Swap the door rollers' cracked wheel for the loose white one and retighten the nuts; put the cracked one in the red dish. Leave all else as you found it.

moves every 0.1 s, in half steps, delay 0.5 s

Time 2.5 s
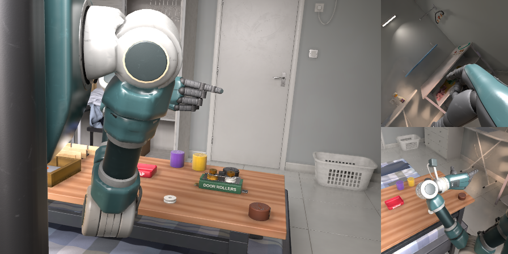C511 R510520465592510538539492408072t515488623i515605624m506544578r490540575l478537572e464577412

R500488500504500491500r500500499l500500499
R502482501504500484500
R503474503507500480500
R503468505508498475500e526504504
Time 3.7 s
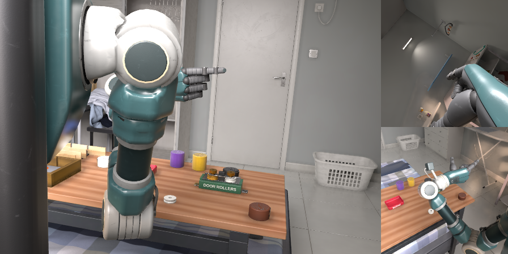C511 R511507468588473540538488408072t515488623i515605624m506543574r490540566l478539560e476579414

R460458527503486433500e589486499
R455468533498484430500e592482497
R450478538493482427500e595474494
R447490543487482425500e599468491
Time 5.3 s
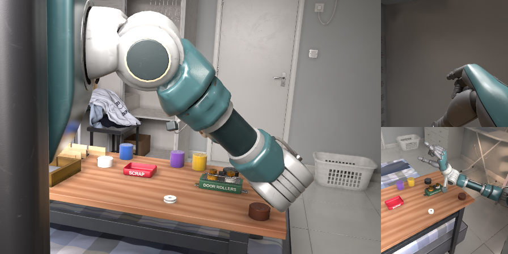C511 R484508508443472577477415453072t515488623i515605624m506543574r490540566l478539560e548549408

R572532576446548516500
R557532566450546523500
R544534557453546527500
R531534546456544530500
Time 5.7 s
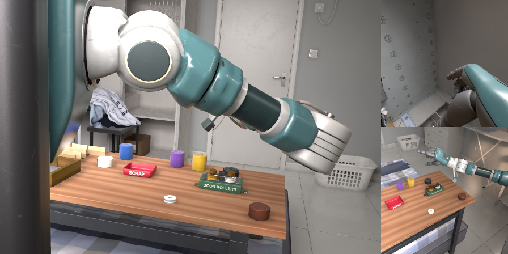C511 R505527528461528588450414506072t515488623i515605624m506543574r490540566l478539560e559532407

R522536536456542530500e481508538
R515536527458538530500e483498539
R511534518460538527500e483496539
R504534509459536525500e481496538
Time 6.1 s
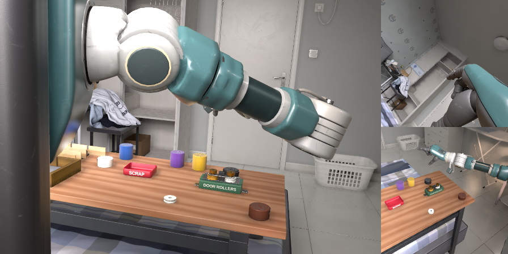C511 R519535543483556581472419551072t515488623i515605624m506543574r490540566l478539560e558530413

R502532499460534521500e481494538
R500528494461534518500e482492536
R501524487463534516500e484490533
R503518481464534513500e485488531
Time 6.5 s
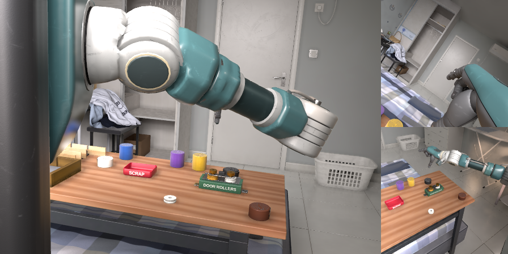C511 R524544549490576564506436577072t515488623i515605624m506543574r490540566l478539560e554530420

R506516476468532511500e487486528
R511514472469532508500e490486523
R517510469472532505500e491484521
R520506466474532503500e492484519
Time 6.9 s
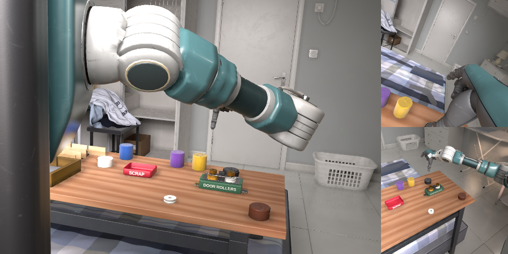C511 R525551547491590543535463586072t515488623i515605624m506543574r490540566l478539560e551528427

R522502465477532500500e494484516
R522500465479530499500e495486514
R522498467483528498500e497486511
R521496470485526498500
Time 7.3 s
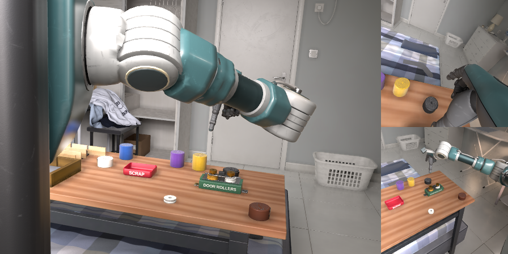C511 R528555541493597524556484581072t515488623i515605624m506543574r490540566l478539560e549525432

R519494470487522497500
R514494474489518497500
R513494478491516498500e499492504
R510496483493514498500e498492507
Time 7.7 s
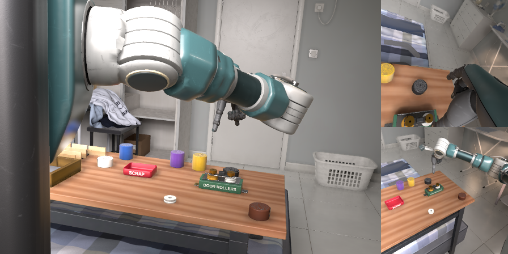C511 R533555534496599510573496568072t515488623i515605624m506543574r490540566l478539560e548522435

R509494485495510497500e499492504
R504498491496506499500
R500498494
R497498497
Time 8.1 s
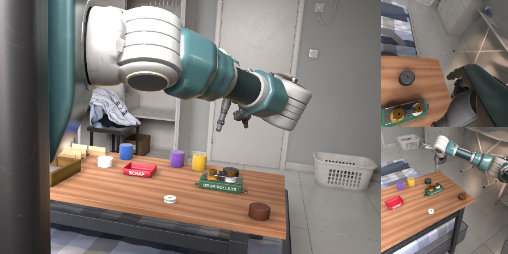C511 R537554529499600503582499557072t515488623i515605624m506543574r490540566l478539560e548521436

hold
hold
hold
hold
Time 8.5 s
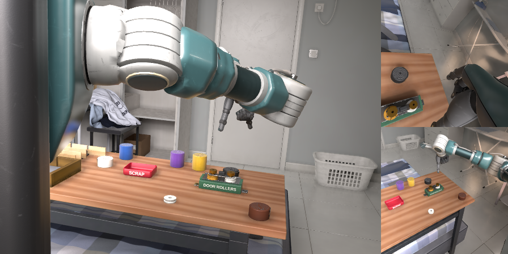C511 R538554527500600500585501553072t515488623i515605624m506543574r490540566l478539560e548520436

hold
R497496497
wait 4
R497498497
hold
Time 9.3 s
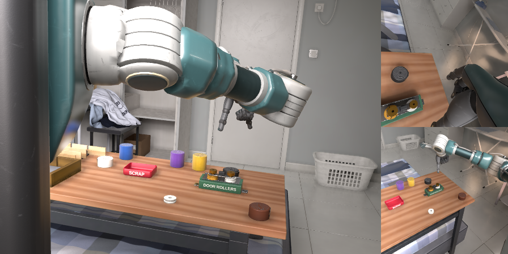C511 R538554527500600500585500553072t515488623i515605624m506543574r490540566l478539560e548520436

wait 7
R492510517t500503501i500492502
R486526533t500508502i500486502
R484554535t500511501i500484501
R490576525501500498500t500512501i500488500
R495574512t500510500i500490500
R497554503t500510500i500488500
R499534498t500510500i500488500
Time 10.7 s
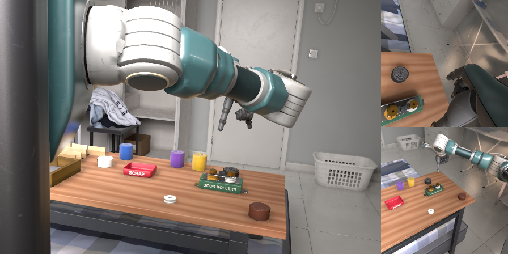C511 R537555529500600500585501553068t515489623i515601625m506543574r490540566l478539560e545521439

R499526496t500510500i500489500
R497522497t500509500i500495500
R497522497t500509500i500497500
R498520499t500500499
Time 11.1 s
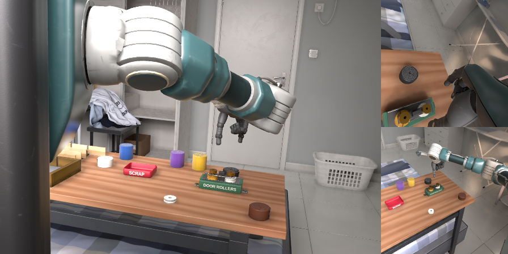C511 R536569534500600500585500553046t515503625i515585626m506543574r490540566l478539560e541526440

R498520499t500508499i501487498m500500499r500500499l500500499e498502501
R498522499t500501500i500499500m500501500r499500500l501500500
R499520498t500505500r500500501
R499520496m500500501r500500501
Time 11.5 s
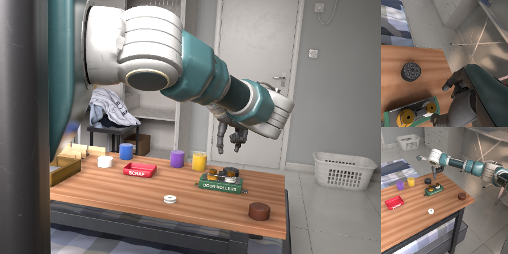C511 R536575534501600500585500553029t515514625i515573626m506543574r490540566l478539560e541528440

R499520496
hold
R498502499
hold
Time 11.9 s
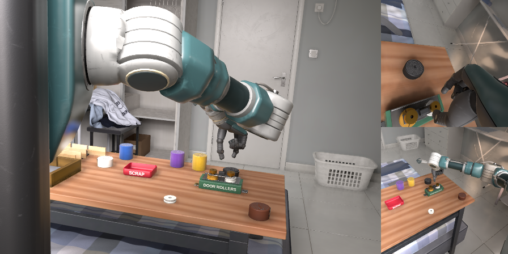C511 R536580534500600500585500553021t515520624i516568625m506544574r490540566l479539559e540529440

hold
R509512485
R516528475
R515540478
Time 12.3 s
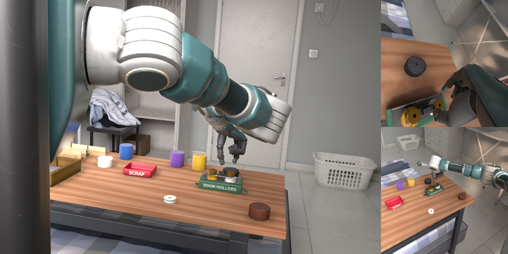C511 R536584534500600500585500553021t515521624i515572626m506543575r490540567l479539560e540530440

R504540491
R497526497
R496508499
hold
hold
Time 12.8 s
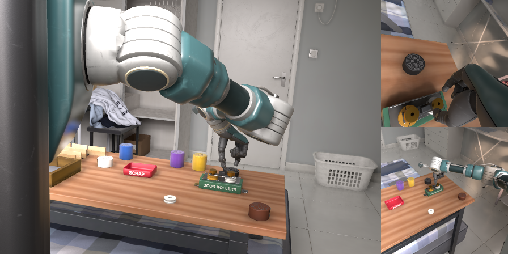C511 R538588531501600500585500553021t515521624i515572626m506543575r490540567l479539560e542532437

Rt500503500i500497500
Rt500505500i500495500
Ri500495500
Rt500504500i500494500
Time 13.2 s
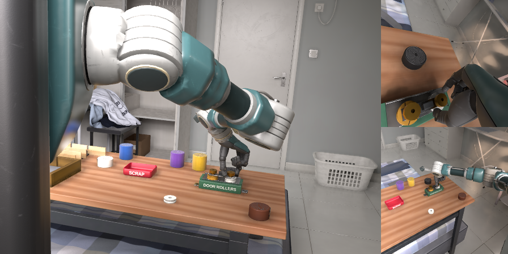C511 R538592531500600500585500553021t515521624i515572626m506543575r490540567l479539560e541533437

Rt500504500i500494500
Ri500494500
Rt499500500i500498500
Rt501512497i502487496m500500498r500500498l500500499
Rt502525491i504475489m500500497r500500497l500500497
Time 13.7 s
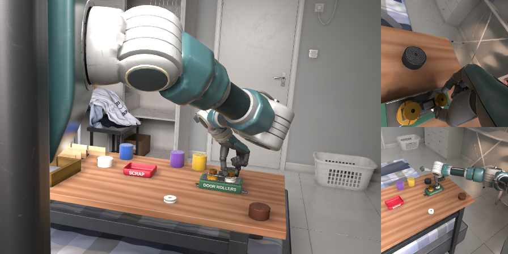C511 R538592531500600500585500553014t515526624i516567626m506543575r490540567l479539560e541533437

Rt504533486i506468484m500500497
R497498497500496500500m500500497r500500497
R498496499500468500500t503533486i506468485m500500497r500500497l501500498
R498496499500438500500m500500497l501501498
R499496498500422500500m500500497r500500497l501501498e543476460
R499496498502418499500m500500497r500500497l500500498
R498496499502418501500
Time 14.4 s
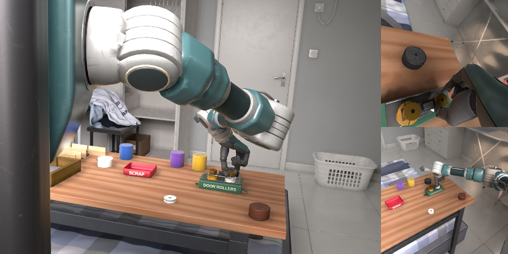C511 R538593531501600500585500553009t516529624i515562625m506543572r490540564l479539557e541533437

R498496499501420502500m500500497r500501497l500500498
R498496499500424500500
R499496498502430499500m500500497l500501498e507484502
R500496500502448499500
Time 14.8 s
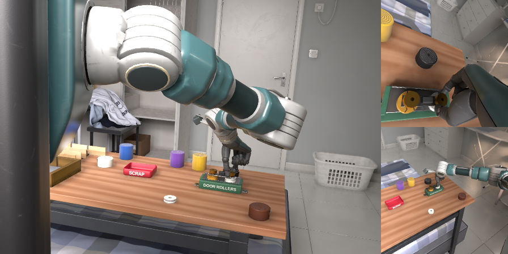C511 R538593531501600499554500584009t515529624i516562625m506544568r490540561l479540555e549529429

Rt505532487m500501498r499501499l500501499
hold
hold
R499496498500500500500t502524492i503477491
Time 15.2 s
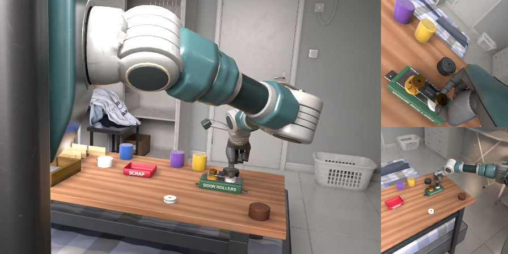C511 R538593531500600500501500600009t515529624i516562626m506544565r490541558l479540553e553526426

Rt500507498i501493498
Rt500499500i501501500
Ri501501500
Rt499499500i500502500
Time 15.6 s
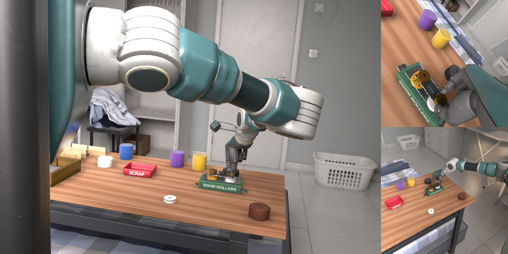C511 R538593531500600500484500599010t516528624i516562625m506545563r490541557l478541551e553525427

Rt499499500i500502500
Rt499495500i500506500m500499503r500500502l500499502
Ri499506500m500499506r500500504l501498503
Rt499498500r500499503l501498505
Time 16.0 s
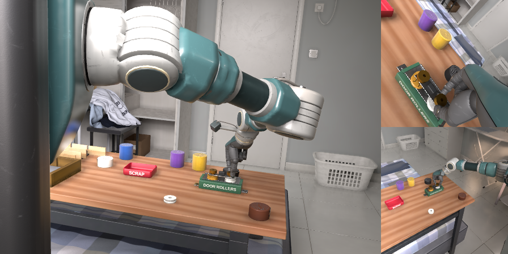C511 R538592531500600500484500599013t516526624i516563626m506545563r490541557l478541551e553525427

Rm500500506r500499506l500500504
R495498497500506500500m500500503l500500502
R495500495500532500500t500501500m500500502r500500504l500500502e497514497
R497500497500556500500m500500502e490532494
R503498495500564500500m500500502r500500502l501500502e484542496
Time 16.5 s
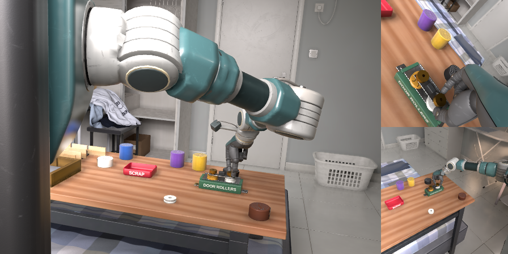C511 R538592531500600500484500599020t515522624i516570626m506544567r490541559l478540554e553525427

R518496489500542500500m500500502
R528496480m500500502
R518496466m500500502l500500501
R496498462
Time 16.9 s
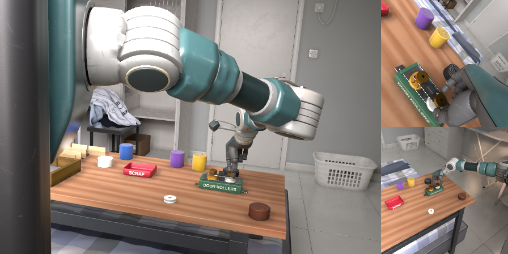C511 R538593531500600500499500600020t515522624i515571626m506543571r490540564l478539557e552528426

R481498482
R477498506
R471498516
R464498512
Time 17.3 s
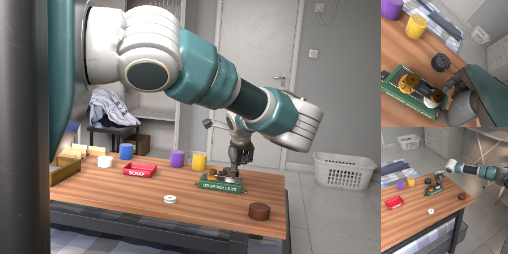C511 R542592529500600500523500597019t515523624i515571626m506543573r490540566l479539559e554530422

R459498502i502495499
R468500502i502491499
R490500532i502490499
R513500559i501492499
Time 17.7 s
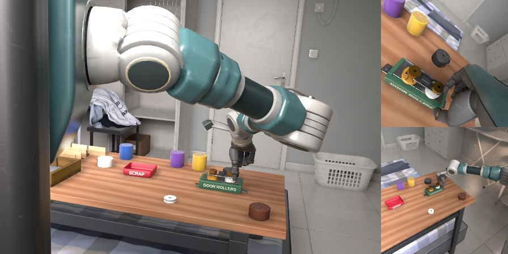C511 R540592526501600500524500597020t515523624i514573626m507543574r490540566l478539559e554530422

R519498542i500499500
R520498507i499502500
R528496489t498504499
R534498489t495506499
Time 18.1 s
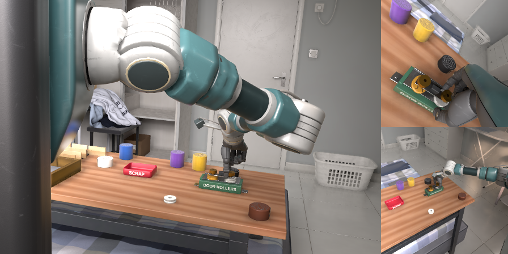C511 R533592529500600500523500597020t515523624i515572625m507543574r490540566l478539559e550532426

R539498498t492508499
R534498495t491512498
R506498459t496514498
R480498425t500504499
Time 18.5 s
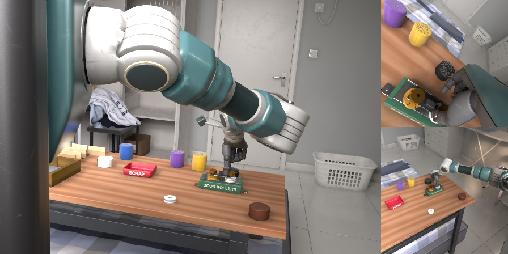C511 R537592535500600500523500597023t520518625i516569625m507543574r490540566l478539559e548533429

R473494445t502498501
R475496490t503496501
R471500514
R462500514
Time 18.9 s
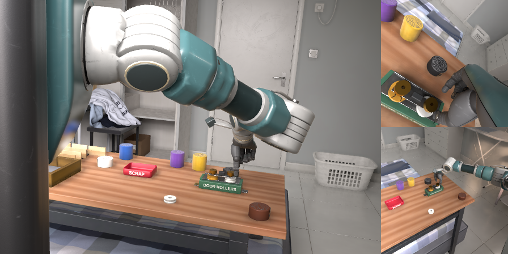C511 R544592534500600500523500597018t513524624i515570625m507543574r490540566l478539559e551531426

R461500502
R468500502i502492499
R492500531i502491499
R513500559i501492499
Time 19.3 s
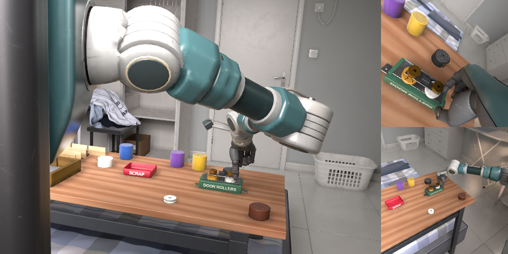C511 R540592526501600500524500597019t514524624i514572625m507543574r490540566l478539559e553531422

R519498541i500499500
R520498505i499501500
R528496489i499503501
R535498491t495505499
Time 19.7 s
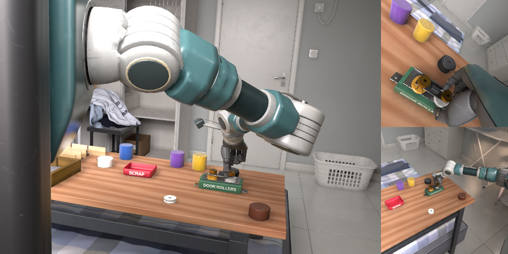C511 R534592529500600500523500597019t515523624i515572625m507543574r490540566l478539559e550533426

R537498499t493508499
R532498496t492512499
R506498459t496513499e530482465
R483496426t500505499
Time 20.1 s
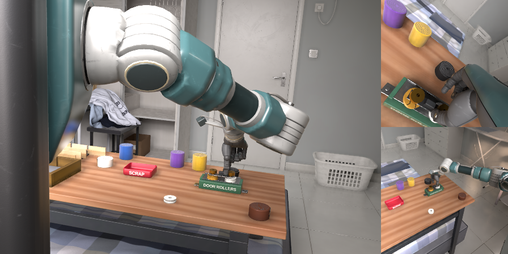C511 R537592535500600499523501597022t520519625i515569625m507543574r490540566l478539559e548533429

R473494445t502499500
R472496489t502496500
R471500514t502497501
R464500513
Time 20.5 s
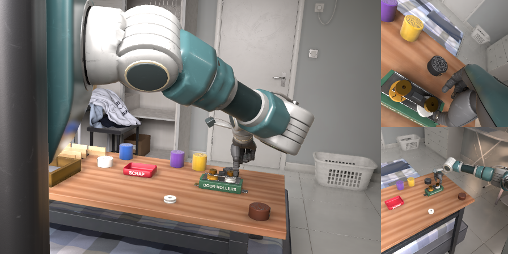C511 R544592534500600500523500597018t513524624i515571626m507543574r490540566l478539559e551531426

R461500502t501499500i502495499
R469500502i502492499
R492500531i502490499
R513500557i501493499
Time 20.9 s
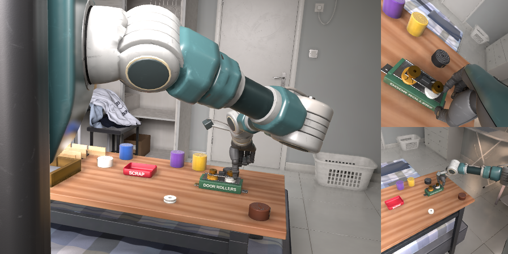C511 R540592526501600500524500597019t514524624i514573626m507543574r490540566l478539559e553530422

R517500541i500499499
R520498507i499502500
R528496489t498504500
R534498489t495506500
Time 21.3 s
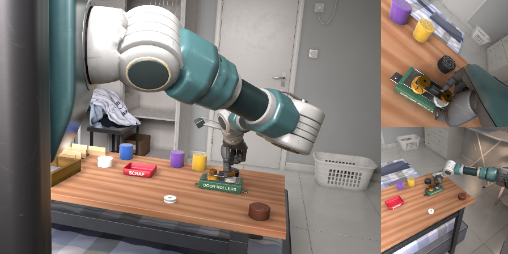C511 R534592529500600500523500597019t515523624i515572626m507543574r490540566l478539559e550532426

R539498498t493508499
R532500496t492512498
R506498459t496514498
R483496426t499505499
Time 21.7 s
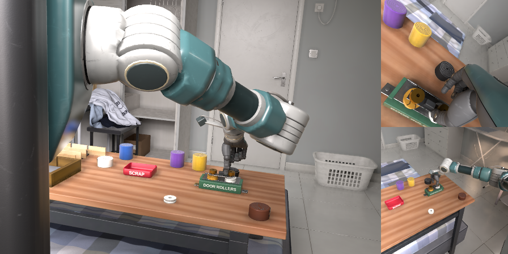C511 R537592535500600500523501597023t520518625i515569625m507543574r490540566l478539559e548533429

R473494445t502499500
R472496489t503496501
R471500514
R464500513
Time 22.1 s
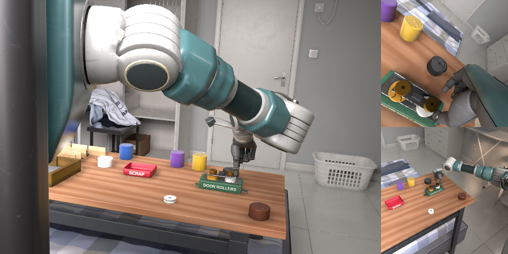C511 R544592534500600500523500597018t513524624i515570625m507543574r490540566l478539559e551532426

R461500502
R468500502i502492500
R492500531i502490499
R513500559i501492499
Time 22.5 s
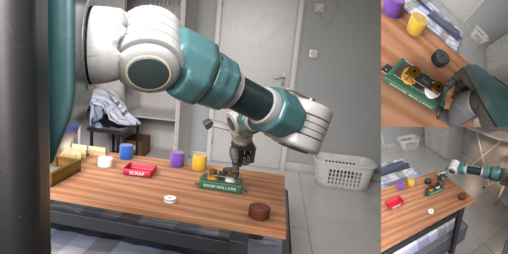C511 R540592526501600500524500597018t515525624i514573625m507543574r490540566l478539559e553531422

R519500541i500499500
R520498505i500502500
R528496489t498504499i499503500e513488493
R535498491t495505499
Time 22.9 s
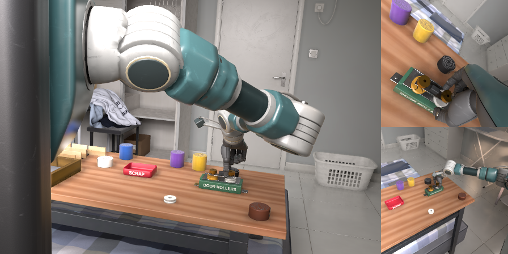C511 R534592529500600500523500597019t515523625i515572626m507543574r490540566l478539559e550533426

R537498501t493507499
R532498502t493512498
R510498483t497513498
R493496458t500504499
